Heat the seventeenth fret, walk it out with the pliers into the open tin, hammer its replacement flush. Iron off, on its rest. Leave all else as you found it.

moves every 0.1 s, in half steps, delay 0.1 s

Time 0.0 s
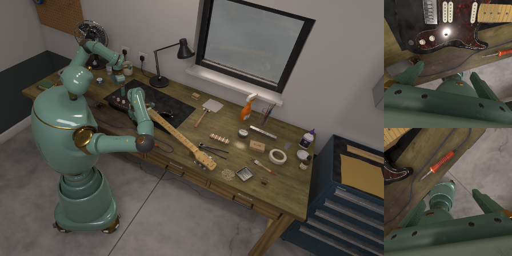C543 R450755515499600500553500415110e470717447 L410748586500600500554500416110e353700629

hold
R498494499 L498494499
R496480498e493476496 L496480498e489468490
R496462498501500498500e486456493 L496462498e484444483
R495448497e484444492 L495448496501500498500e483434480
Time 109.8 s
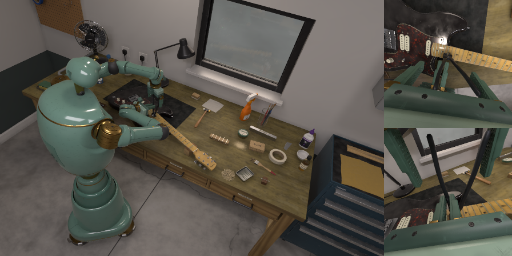C543 R467768580571527565568498427009e485748499 L468757576499600507569506428108e401711594

hold
R497504501497500501500
R498504499
hold
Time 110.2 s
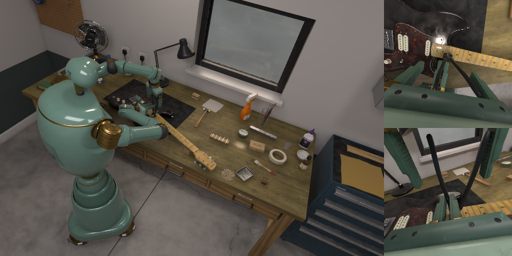C543 R466768580572526565568495427009e484748500 L467757577501600505569503427108e399712597

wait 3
L498498499
hold
hold
L499500502
hold
R497504501
R495504502 L497500501
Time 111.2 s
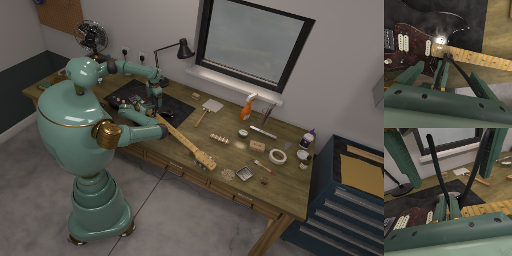C543 R466768580572526565568495427009e484748500 L467757577501600505569503427108e398712597

R495504502 L497500501500500500460
L497500501500500500460
L499498502500500500460
R498504499 L499498502500500500460
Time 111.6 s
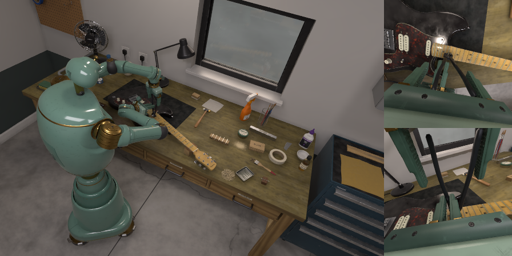C543 R465768580572526565568495427009e483749501 L467757577501600505569503427072e398712597

L500500500500500500460
L499500497500500500490
L498502499500500500490
L500500500499502502490
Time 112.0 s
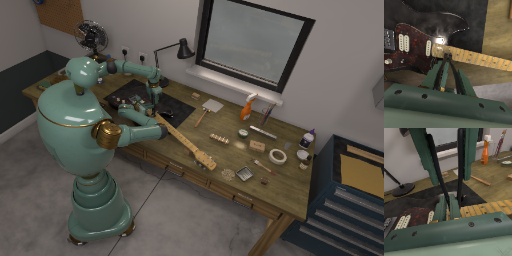C543 R465768580571526565568495427009e483749501 L467757577502600505569503428043e398712597

R499504502 L500500500
hold
hold
hold
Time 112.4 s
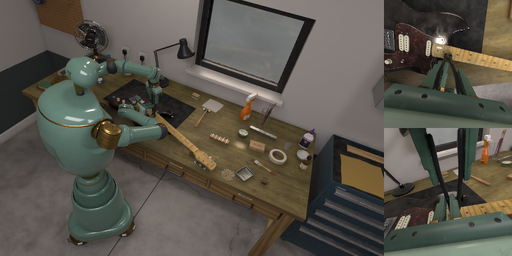C543 R465768581572526565568495427009e483749501 L467757577502600505569503427043e398712597

hold
L498502499500500500540
L498502499500500500540
L500500500499500502540
L500500500499502502540
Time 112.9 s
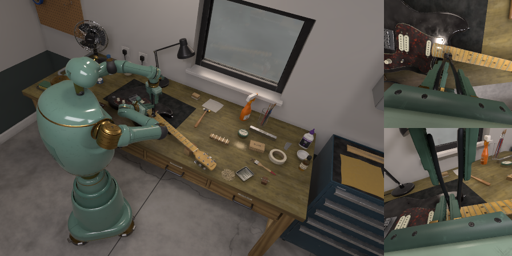C543 R465768581572526565568495427009e483749501 L467757577502600505569502428043e398712598

L498500499499500502540
L498502499500500500540
L499500502500500500540
L500500500500500500525
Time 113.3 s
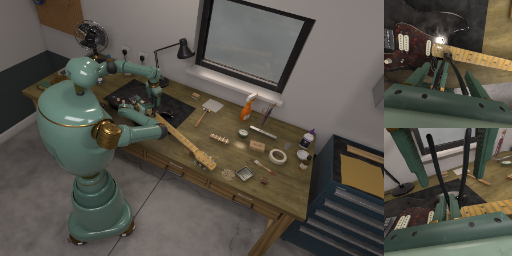C543 R465768581572526565568495427009e483749501 L466757577502600505569502428098e398712598

L500498500
hold
hold
hold
R506498492507498508500 L509494491507500508500
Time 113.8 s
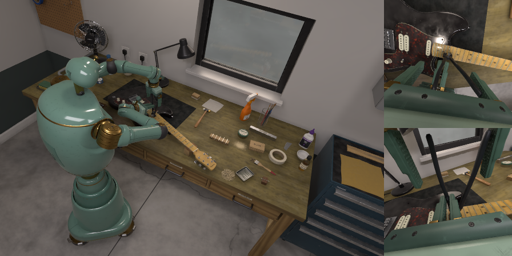C543 R465768581572527565568495427009e483749501 L466757577502600505569502428108e398712598

R513492486512498512500 L518490486514500513500
R520492496505498512500 L524492496505500512500
R521494512495500506500e513472502 L522496515495500506500
R516496517494504499500e502480510 L508500520491500500500
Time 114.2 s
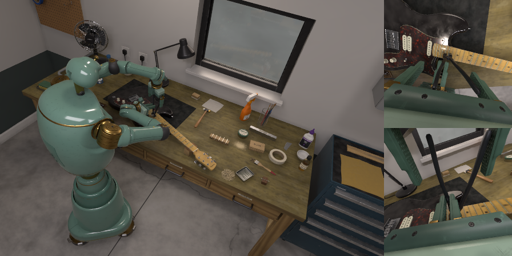C543 R467768580568529567570503428009e486747498 L470756576495599510568511428108e403709591

R508502515494502495500 L500506513493500496500
R496506505493500492500 L493508510495500493500
R491506500494500495500 L491504505495500493500
L494502504495500496500
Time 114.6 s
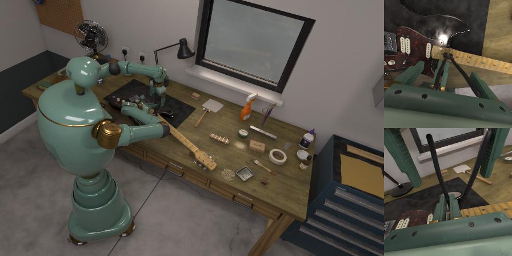C543 R469768583570530565569497427009e486745500 L471757580496600504569506427108e402711593

R497504501497500501500
R498504499 L500500500
hold
hold
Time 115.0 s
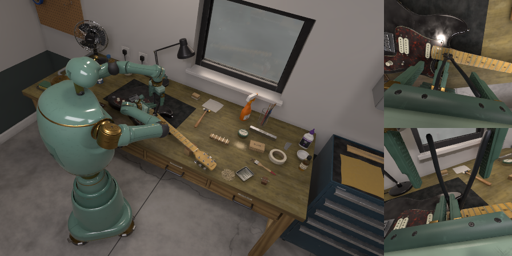C543 R468768583571530564568495427009e485745501 L470757580498600502569503427108e401712594

R498504499 L497498501
R497504501 L496500503500500500460
L497500501500500500460
L499500502500500500460
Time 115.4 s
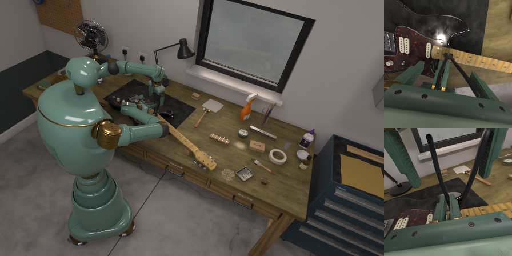C543 R468768583571530564568495427009e485745501 L469757580498600502569503427103e401712595

R498504499 L500500500500500500460
L500500500500500500460
L500500500500500500490
L499500502500500500490
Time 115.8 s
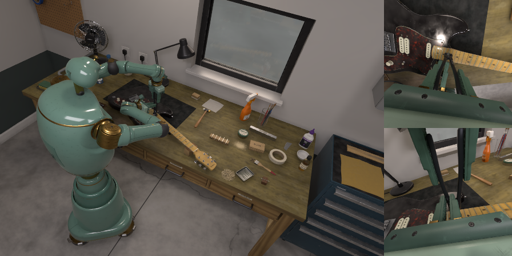C543 R468768583570530565569495427009e485745501 L469757580498600502569502427043e400712595

L497500501502500501490
hold
hold
hold
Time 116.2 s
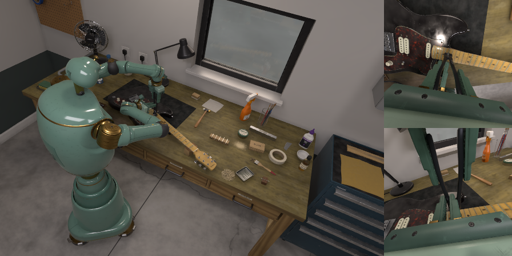C543 R468768583570530564569495427009e485745501 L469757580499600502569502427043e400712595

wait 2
L499500502502500501540
L499500502502500501540
L500500500500500500540
L498500499500500500525
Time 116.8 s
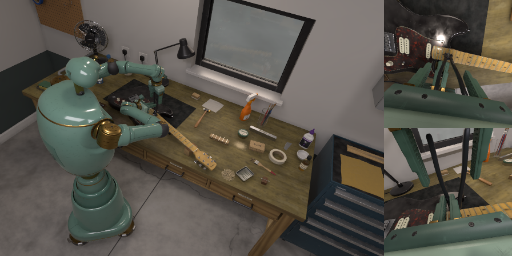C543 R468768583570530564569495427009e485745501 L469757581499600502569502427083e400712595

hold
L500498500
hold
hold
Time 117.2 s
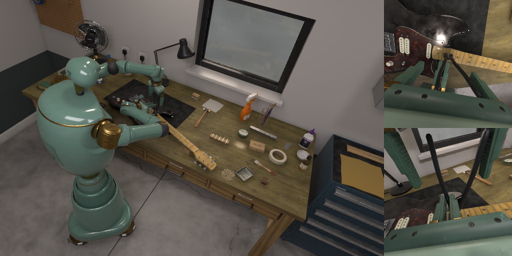C543 R468768583570530564569495427009e485745501 L469757581499600502569502427108e400712595

hold
R506498492505500507500 L511494487507500508500
R513492486511500514500 L520490481512500512500
R520492496505500513500 L526492493505500512500
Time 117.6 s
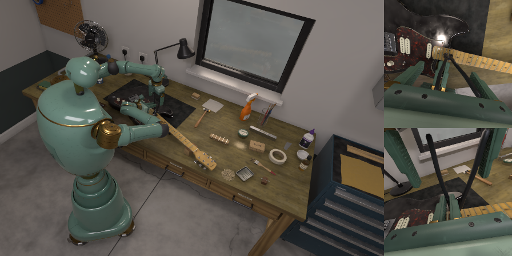C543 R468768583570531565569497427009e485745500 L470757580496600504569505427108e402711593

R521494512495500506500e510474503 L522496513496500507500
R511500519492500498500 L508502520491500500500
R499504511494500495500 L497506516492500494500
R492504503494500495500 L491506509495500493500
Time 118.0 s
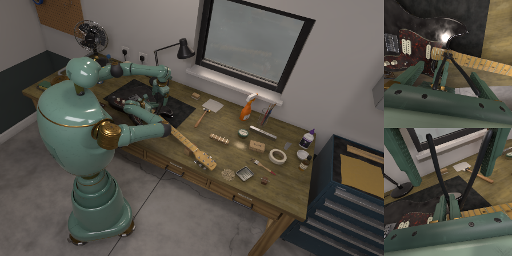C543 R472767584568535565569501427009e488742499 L474756581491600503568509427108e408710585

R492506503494500495500 L491504505495500493500
hold
hold
hold
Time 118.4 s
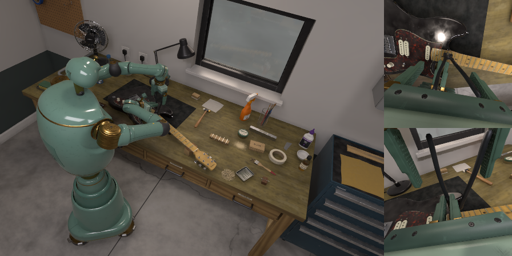C543 R471768585570534563568495427009e486742501 L473757583495600500568503427108e404712590

hold
L499500502
L498500504
R498504499 L496500503500500500460
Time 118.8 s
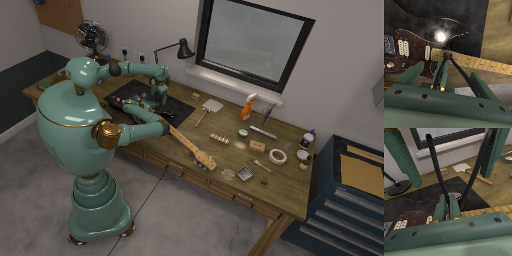C543 R471768585569535563569495427009e486742501 L473757583495600500568503427108e404712590

R497504501 L498500499500500500460
L500500500500500500460
L500498500500500500460
L500498500500500500460
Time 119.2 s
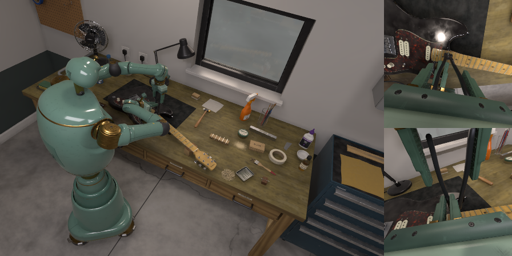C543 R471768586569535563569495428009e486742502 L473757583495600500568503427065e404712591

L500500500500500500490
R501506498 L500500500500500500490
L498500499500500500490
hold
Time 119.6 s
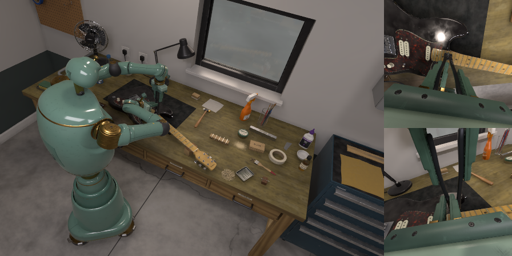C543 R470768586569534563569495427009e486742502 L473757583495600499568503427043e404712591

hold
L500500500
R501504498 L500498500
R501502498 L500496500
R501500498
